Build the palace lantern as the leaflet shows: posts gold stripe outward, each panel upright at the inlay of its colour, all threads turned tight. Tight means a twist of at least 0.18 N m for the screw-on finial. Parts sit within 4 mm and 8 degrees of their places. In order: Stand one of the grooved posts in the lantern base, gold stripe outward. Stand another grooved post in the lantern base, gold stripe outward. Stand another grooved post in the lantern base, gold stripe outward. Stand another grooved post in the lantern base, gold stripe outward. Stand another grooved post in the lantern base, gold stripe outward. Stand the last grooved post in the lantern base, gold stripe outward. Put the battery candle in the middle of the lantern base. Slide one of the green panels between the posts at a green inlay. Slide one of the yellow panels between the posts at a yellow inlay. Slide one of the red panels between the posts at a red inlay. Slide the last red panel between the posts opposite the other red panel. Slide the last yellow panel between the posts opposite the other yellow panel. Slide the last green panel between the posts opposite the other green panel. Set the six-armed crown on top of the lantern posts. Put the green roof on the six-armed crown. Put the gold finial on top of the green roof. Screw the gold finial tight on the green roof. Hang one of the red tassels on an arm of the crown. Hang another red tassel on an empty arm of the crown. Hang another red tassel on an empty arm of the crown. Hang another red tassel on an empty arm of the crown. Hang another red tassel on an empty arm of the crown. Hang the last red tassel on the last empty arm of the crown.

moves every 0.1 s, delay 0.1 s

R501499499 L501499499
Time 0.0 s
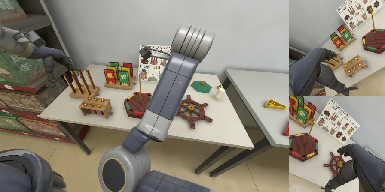C544 R526571338500600500521500598096t515488623i521606624m504606625r487607622l472604602e489571267 L419563346501600500480500402096t515512623i521394624m504394625r487393622l472396602e378561273 E511544

E493509
E476529
L501499498 E460549
R501500498 E456554
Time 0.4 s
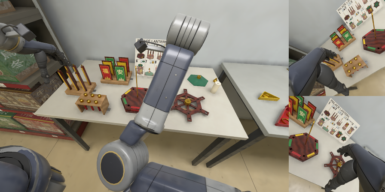C550 R517569341500600500513500599096t515488623i521606624m504606625r487607622l472604602e486569268 L410560341501600500488500401096t515512623i521394624m504394625r487393622l472396602e375559265 E506550

E468539
hold
hold
hold
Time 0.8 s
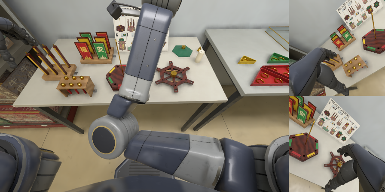C557 R504567345500600500502500600096t515488623i521606624m504606625r487607622l472604602e482567268 L398558333501600500499500400096t515512623i521394624m504394625r487393622l472396602e372557253 E500557

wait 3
R501499499
R501496499e500497500 L501496499e500497500
R501490499e500491500 L501490499e500491500
R501484499e500485500 L501484499e500485500
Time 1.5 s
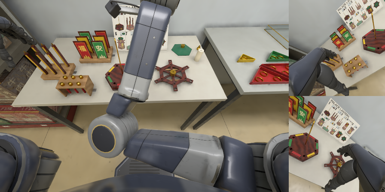C557 R504566345500600500501500600096t515488623i521606624m504606625r487607622l472604602e482566268 L398558333501600500499500400096t515512623i521394624m504394625r487393622l472396602e372556253 E500557

R501479498e500480501 L502478499e500481501
R501476498e500478502 L502475498e500479502
R502478499e500480502 L501477498e500481502
R502483499e500484500 L501483499e501485500
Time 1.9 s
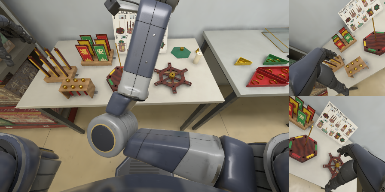C557 R504564345500600500501500600096t515488623i521606624m504606625r487607622l472604602e482564269 L398556332501600500499500400096t515512623i521394624m504394625r487393622l472396602e372554254 E500557

R501482499e500482500 L501482499e500483500
R501482499e500483500 L501482499e500483500
R501482499e500482500 L501481499e501483501
R502480499e500481501 L501480499e501482501
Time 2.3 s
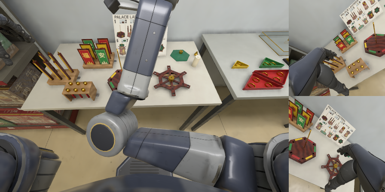C557 R504565345500600500501500600096t515488623i521606624m504606625r487607622l472604602e482564269 L398556333501600500499500400096t515512623i521394624m504394625r487393622l472396602e372554254 E500557

R501482499e500484501 L501482499e501484500
R501486499e501487500 L501485498e500486500
R501483499e500483499 L501482498e500484499
R502480498e500481500 L501480499e500481500
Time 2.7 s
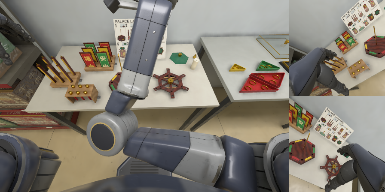C557 R504565345500600500501500600096t515488623i521606624m504606625r487607622l472604602e482564269 L398556332501600500499500400096t515512623i521394624m504394625r487393622l472396602e372554254 E500557

R502481498e500482500 L502482499e500482500
R502481499e500482500 L502481499e500482500
R501481499e500481500 L501480499e500482500
R501482499e500483500 L501482499e500483500
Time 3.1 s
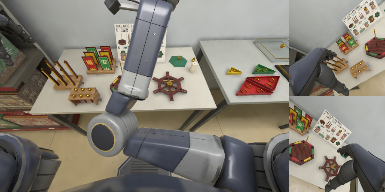C557 R504565345500600500501500600096t515488623i521606624m504606625r487607622l472604602e482564269 L398556333501600500499500400096t515512623i521394624m504394625r487393622l472396602e372554254 E500557

R501487499e500486499 L502486498e500486499
R501493499e500492498 L502492498e500492499
hold
L501499499
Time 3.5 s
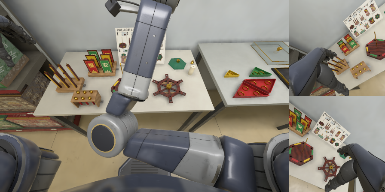C557 R504567345500600500501500600096t515488623i521606624m504606625r487607622l472604602e482566268 L398558332501600500499500400096t515512623i521394624m504394625r487393622l472396602e372557253 E500557

hold
hold
hold
R502498498
R503495501502500501500
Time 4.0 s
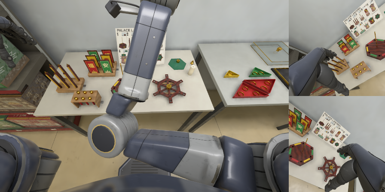C557 R504566345500600500501500600096t515488623i521606624m504606625r487607622l472604602e482566268 L398558332501600500499500400096t515512623i521394624m504394625r487393622l472396602e372556253 E500557

R504491505504501502500e503503507
R506485510506502502500e506504514
R509480514508503502500e509502520
R511475516510503503500e511503523
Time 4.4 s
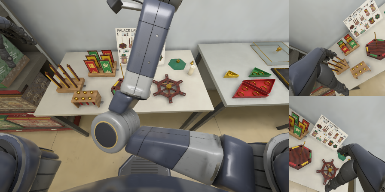C557 R506562349498600507503493600096t515488623i521606624m504606625r487607622l472604602e484567274 L398558333501600500499500400096t515512623i521394624m504394625r487393622l472396602e372557253 E500557

R513471517511503503500e515503528
R514467518513503502500e519505531
R515465518514502502500e523506533
R515464518514502501500e527507534
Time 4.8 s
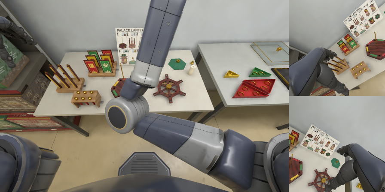C557 R511548358496597525508475597096t515488623i521606624m504606625r487607622l472604602e493569287 L398558332501600500499500400096t515512623i521394624m504394625r487393622l472396602e372557253 E500557

R515465517514501499500e532507535
R514468515513500497500e537508535
R513473514512500496500e542507534
R511480514510499495500e546508531
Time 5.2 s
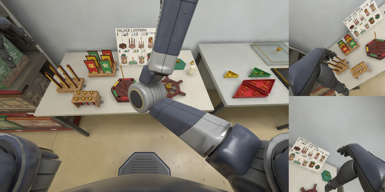C557 R517533366500590544508456589096t515488623i521606624m504606625r487607622l472604602e509572302 L398558332501600500499500400096t515512623i521394624m504394625r487393622l472396602e372557253 E500557

R511488513507498493500e550506528
R512497513504498492500e553505524
R513508514500499492500e554506519
R514518514497499491500e555505514
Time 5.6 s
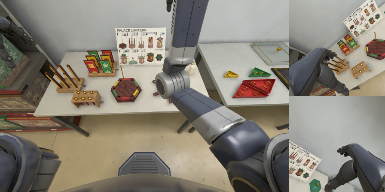C557 R522529373509585551501448586096t515488623i521606624m504606625r487607622l472604602e532574312 L398558332501600500499500400096t515512623i521394624m504394625r487393622l472396602e372557253 E500557

R517527513494499491500e556505509
R522535512491500493500e555505504
R526541510489501494500e553504500
R530545507487502494500e551503496
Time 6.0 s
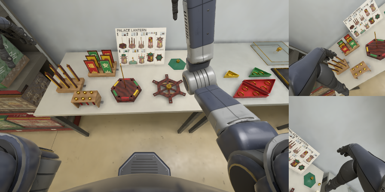C557 R530543379521589542495459591096t515488623i521606624m504606625r487607622l472604602e557576314 L398558332501600500499500400096t515512623i521394624m504394625r487393622l472396602e372557253 E500557

R532547503486504495500e547502493
R533546499486504497500e542502490
R533544497486504498500e539502488
R532541494487505499500e533501488
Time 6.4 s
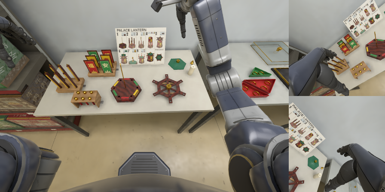C557 R544564379529593520497479598096t515488623i521606624m504606625r487607622l472604602e576577310 L398558332501600500499500400096t515512623i521394624m504394625r487393622l472396602e372557253 E500557

R529537492488505500500e528502488
R525531491490505500500e522500490
R521525492492504500500e518500491
R516518493493503500500e512501493
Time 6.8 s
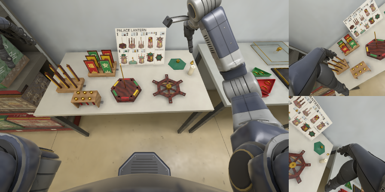C557 R556580376531595502505496600096t515488623i521606624m504606625r487607622l472604602e586578305 L398558332501600500499500400096t515512623i521394624m504394625r487393622l472396602e371557253 E500557

R510511494496502500500e507500496
R505505496498501500500
hold
hold
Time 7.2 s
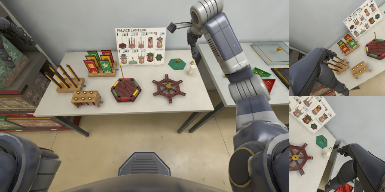C557 R559585374530595496508502600096t515488623i521606624m504606625r487607622l472604602e588578303 L398558332501600500499500400096t515512623i521394624m504394625r487393622l472396602e371557253 E500557

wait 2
R501499499
hold
R502499498
hold
R501499498
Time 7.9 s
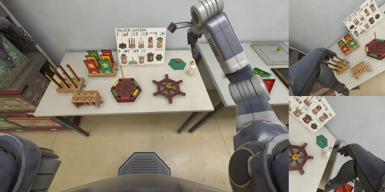C557 R560585374530595496508502600096t515488623i521606624m504606625r487607622l472604602e588578303 L398558332501600500499500400096t515512623i521394624m504394625r487393622l472396602e371557253 E500557

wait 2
R509502489500499502500
R517505477501497504500
R526508467501496505500
R531509460500495505500
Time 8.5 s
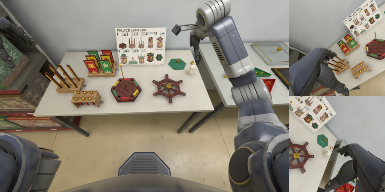C557 R564586367527596497504501600096t515488623i521606624m504606625r487607622l472604602e595584295 L398558332501600500499500400096t515512623i521394624m504394625r487393622l472396602e372557252 E500557

R533510457500494506500e524526460
R533510457500494506500e521526456
R533510457500494506500
R533511457499494506500
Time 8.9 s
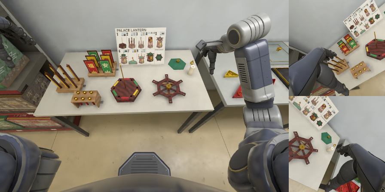C557 R578591349519598500496500600096t515488623i521606624m504606625r487607622l472604602e603597276 L398558332501600500499500400096t515512623i521394624m504394625r487393622l472396602e371557253 E500557

R533511457499494506500e506522454
R532510457499494506500e509514450
R533510457499494506500e509508448
R533511457499494506500e504508450
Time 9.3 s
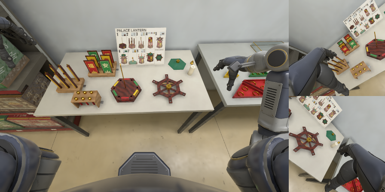C557 R591596330510599501486500599096t515488623i521606624m504606625r487607622l472604602e606604254 L398558333501600500499500400096t515512623i521394624m504394625r487393622l472396602e371557253 E500557

R532511458499493507500e497509458
R530510461498493507500
R524508469499495505500
R516505479
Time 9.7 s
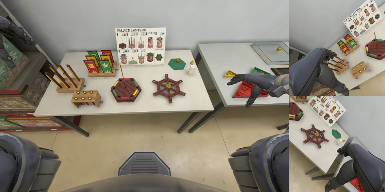C557 R604600312500600501476499597096t515488623i521606624m504606625r487607622l472604602e603609239 L398557333501600500499500400096t515512623i521394624m504394625r487393622l472396602e371557254 E500557

R508502489
R502500496
hold
R500500499
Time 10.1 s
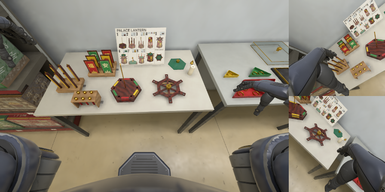C557 R607601308499600501475499597096t515488623i521606624m504606625r487607622l472604602e602609237 L398558333501600500499500400096t515512623i521394624m504394625r487393622l472396602e371557253 E500557

hold
B506503501
B516510502
B527516503
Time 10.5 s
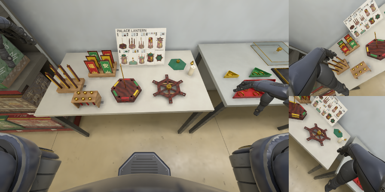C557 R607602309499600501476499597096t515488623i521606624m504606625r487607622l472604602e601609239 L398557333500600500499500400096t515512623i521394624m504394625r487393622l472396602e370557256 E500557

B537522504
B545527505
B550530505
B552531505
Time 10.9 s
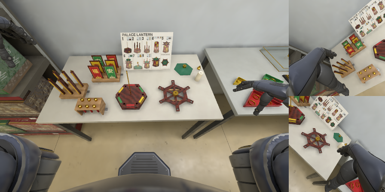C557 R607602309499600501475499597096t515488623i521606624m504606625r487607622l472604602e602609237 L398558333501600500499500400096t515512623i521394624m504394625r487393622l472396602e371557253 E500557

B552531506
B550530506
B546527505
B539523504
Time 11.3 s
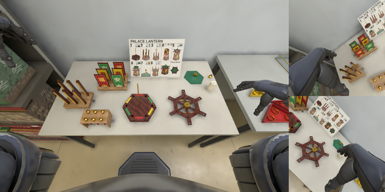C557 R607602308499600500476499597096t515488623i521606624m504606625r487607622l472604602e602609236 L398558332501600500499500400096t515512623i521394624m504394625r487393622l472396602e372557253 E500557

B530517503
B519511502
B508505501
hold
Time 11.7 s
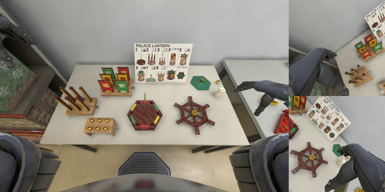C558 R608601307500600500476500597096t515488623i521606624m504606625r487607622l472604602e603609235 L398558332501600499499499400096t515512623i521394624m504394625r487393622l472396602e372556251 E500557

hold
hold
hold
hold
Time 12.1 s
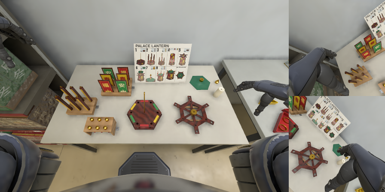C557 R607602309499600501476499597096t515488623i521606624m504606625r487607622l472604602e602609238 L398557333501600500499500400096t515512623i521394624m504394625r487393622l472396602e371557254 E500557

hold
hold
hold
hold
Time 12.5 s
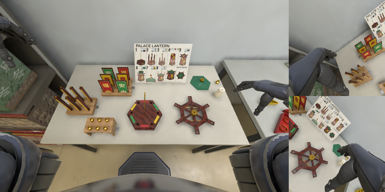C557 R607602308499600501476499597096t515488623i521606624m504606625r487607622l472604602e602609237 L398558333501600500499500400096t515512623i521394624m504394625r487393622l472396602e371557253 E500557

hold
Li499500500m500505500r500501500
Li497500500m500529496r500518501l500505503
Li496500500m501553477r501548490l503533506
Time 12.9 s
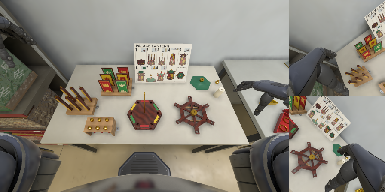C557 R607602308499600501476499597096t515488623i521606624m504606625r487607622l472604602e602609237 L398558333501600500499500400096t515512623i520394624m504403625r488398622l472397603e371557253 E500557

Li495500500m502553460r502563461l507560489
Lm502532455r502544449l507558460
Lm501511471r501518457l502530455
Lm500501489l501505469
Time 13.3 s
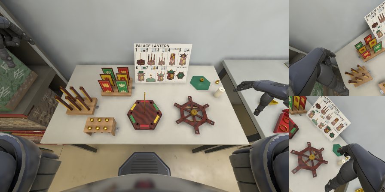C557 R607602308499600501476499597096t515488623i521606624m504606625r487607622l472604602e602609237 L398557333501600500499500400072t515512623i515395624m506456578r490459573l478463572e371557253 E500557

Lm500500497r501501494l501499491
Lr501500498l501500498
Ll500500498
Ll500500498
Ll500500498
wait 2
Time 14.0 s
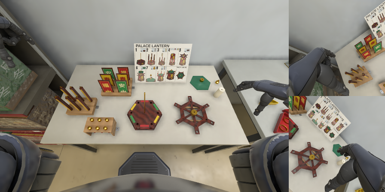C557 R607602308499600501476499597096t515488623i521606624m504606625r487607622l472604602e602609237 L398558333501600500499500400072t515512623i515395624m506456575r490460567l479461560e371557253 E500557

L501508500500504500500t500493502i500513502
L502517500500508500500t500488502i500517502
L502526501500512500500t500489501i500515501
L502532501500515500500t500489500i500511500
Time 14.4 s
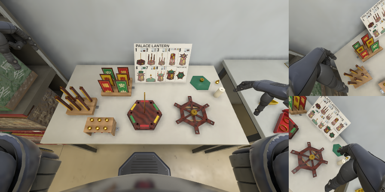C557 R607602308499600501476499597096t515488623i521606624m504606625r487607622l472604602e602609237 L398565333501600499488500401053t515502625i515410626m506456575r490460567l479461560e372563253 E500557

L502535501500517500500t500491500i500511500e504528495
L503536501500518500500t500490500i500511500
L503535501501517500500t500490500i500512500
L503535502501517500500t500491500i500505500
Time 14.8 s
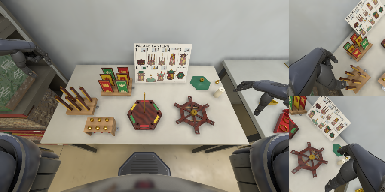C557 R607602308499600501476499597096t515488623i521606624m504606625r487607622l472604602e602609237 L400583335500600500459500409033t515489625i515425626m506456575r490460567l479461560e374576252 E500557

L503536502500517500500t500491500i500506500
L503536502500517500500t500491500e507519500
L503535502500517500500t500499499i500506499e507516500
L503535501500517501500t501485496i502518495m500500497r500500497l500499498e507515502
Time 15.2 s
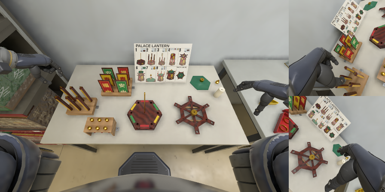C557 R607602308499600501476499597096t515488623i521606624m504606625r487607622l472604602e602609237 L401597336501600500439500421023t515481625i515429625m506456575r490460567l479461560e378585252 E500557

L503533501500517501500t500498499i500503499m500500499r500500499l501500500
L502530501500517500500t501486498i501510498m500500498r500500498l501500499
L502526501500517500500t499503502i498490503m500500502r500500501l500500501
L502524500501517500500i499492502
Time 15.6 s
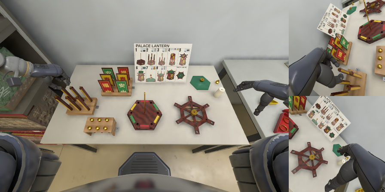C557 R607602308499600501476499597096t515488623i521606624m504606625r487607622l472604602e602609237 L402611337500600499420500439009t516471623i516439624m506456573r491460565l479461559e380590254 E500557

L502529500501513500500
L502534500500509500500e506510502
L501527500
L500516500500501500500
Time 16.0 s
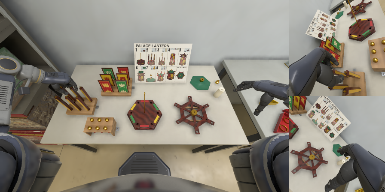C557 R607601308499600501476499597096t515488623i521606624m504606625r487607622l472604602e602609237 L403624337500600500412500452019t515477625i515430626m506456575r491460566l478461560e383594255 E500557

L500507499
hold
hold
hold
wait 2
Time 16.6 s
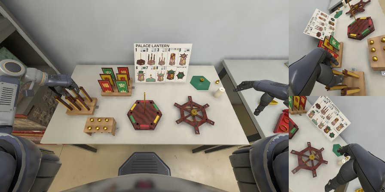C557 R607601308499600501476499597096t515488623i521606624m504606625r487607622l472604602e602609237 L403626337500600500412500452019t515477625i515430626m506456575r491460566l478461560e384595255 E500557

L499498498
hold
hold
hold
L501510500
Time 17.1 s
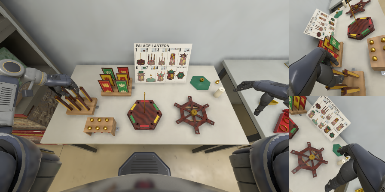C557 R607601308499600501476499597096t515488623i521606624m504606625r487607622l472604602e602609237 L402625337500600500412500452019t515477625i515430626m506456575r491460566l478461560e383595255 E500557

L501521501
L501524501
L501523500
L500519499
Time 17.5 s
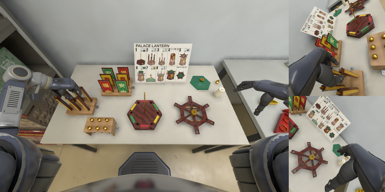C557 R607601308499600501476499597096t515488623i521606624m504606625r487607622l472604602e602609237 L403635338500600500412500452019t515477625i515430626m506456575r491460566l478461560e386599254 E500557

L500514498e502503498
L500508499
L500502499
hold
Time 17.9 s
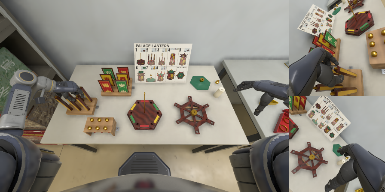C557 R607601308499600501476499597096t515488623i521606624m504606625r487607622l472604602e602609237 L403639338500600500412500452019t515477625i515430626m506456575r491460566l478461560e387600254 E500557

hold
Lt500494500i500505500
Lt500493500i500506500
Lt500493500i500506500
Lt500495500i500506500
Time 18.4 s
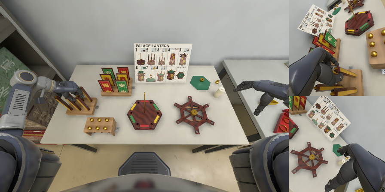C557 R607602308499600501476499597096t515488623i521606624m504606625r487607622l472604602e602609237 L403639338500600500412500452010t515471625i515435626m506456575r491460566l478461560e387600254 E500557

Lt500495500i500506500
Lt500497500i500507500
Lt501494498i501507498m500500499
Lt501487495i502512495m500500497r500500497l501500497
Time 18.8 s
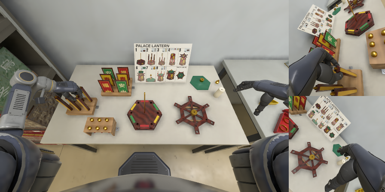C557 R607602308499600501476499597096t515488623i521606624m504606625r487607622l472604602e602609237 L403639338500600500412500452007t515470625i515439627m506456575r491460566l478461560e387600254 E500557

L500498499t502481493i503517493
L500488499i503516494m500500497
L500476499i503517494m500500497r500500497l501500498
L504467501501497500500m500500497l500500498
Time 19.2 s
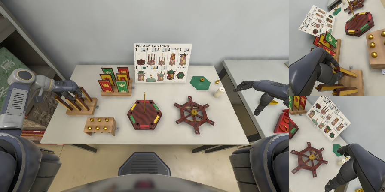C557 R607601308499600501476499597096t515488623i521606624m504606625r487607622l472604602e602609237 L403634337500600500412500452005t515468624i516439625m506456571r491460562l479461557e386599254 E500557

L509463503500493500500m500500497r499500497l500500498
L520468509500491500500m500500497r499500497l500500498e495490507
L530476514500489500500e497493510
L534486516500486500500m500500497r500499497l500499498
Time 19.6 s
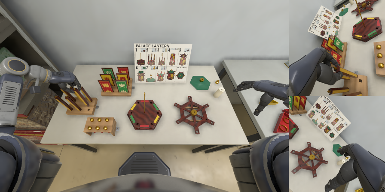C557 R607602308499600501476499597096t515488623i521606624m504606625r487607622l472604602e602609237 L411621342500600500420500441005t515468624i516439625m506456567r490460559l479461554e384595257 E500557

L534492517501483500500
L539495519501483500500m500500497l500499498
L544497521500484499500
L547498522500485499500m500499498r500499499l500499499e508498528
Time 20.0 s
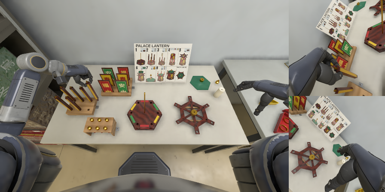C557 R607601308499600501476499597096t515488623i521606624m504606625r487607622l472604602e602609237 L428618350500600500437500423005t515468624i516439625m507456564r490459557l478459552e387596265 E500557

L547498522501485500500e510496531
L547497522501484500500e514496534
L548498520501484500500m500500499r500498499e518496537
L549498515501484500500e522497537
